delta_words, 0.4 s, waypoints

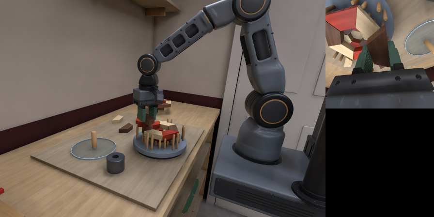R -43 226 638, -1 100 0, -82 0 -57, 33. Base. Camera 373, 2 29 96, 100 -7 0

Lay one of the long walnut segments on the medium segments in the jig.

R right 3 down 3 near 4 ccw 1 close 31 B500500500
